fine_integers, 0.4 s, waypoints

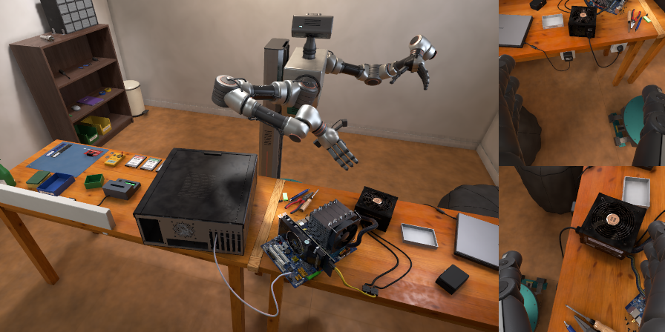R 285 -481 256, 73 15 -66, 22 -98 2, 126, tips 0 -75 145, 23 74 147, 0 74 147, -23 74 147. L 538 6 395, -13 -82 -56, -97 21 -8, 126, tips 0 76 145, 23 -74 147, 0 -74 147, -23 -74 147. Base. Camera 192 -1554 944, -22 77 -60, 96 28 0
28493,-48054,25607,-27845,-3226,-12595,12610,0,-7536,14507,2303,7367,14672,0,7367,14672,-2303,7367,14672,53846,614,39533,13982,-18163,8377,12610,0,7576,14485,2303,-7410,14652,0,-7410,14652,-2303,-7410,14652,0,0,0

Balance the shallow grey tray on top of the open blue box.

28469,-48028,27784,-27846,-3280,-12544,12610,0,-7528,14510,2303,7360,14675,0,7360,14675,-2303,7360,14675,53923,721,39470,13984,-18152,8379,12610,0,7576,14485,2303,-7410,14652,0,-7410,14652,-2303,-7410,14652,4,-2,0
